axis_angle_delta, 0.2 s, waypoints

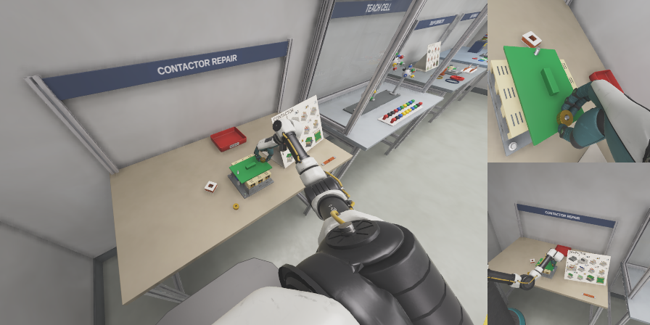R 516 -444 116, 0 -1 -100, 76 65 -1, 20, tips 15 30 124, 24 66 125, 6 65 125, -10 42 56, -22 42 51. Base. Head -32 46. Camera 60 -48 708, 59 -36 -72, -52 -85 0

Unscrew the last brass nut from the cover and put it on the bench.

position: 0.0 0.0 0.0; rotation: 0.03 -0.01 1.00 15.0; gripper: 0.5; thumb: 0.0 1.3 -0.4; index: -0.1 -0.8 -0.2; middle: 0.0 -0.7 -0.2; ring: 0.0 0.1 0.0; little: 0.1 -0.1 0.0
base: 0.0 0.0 0.0
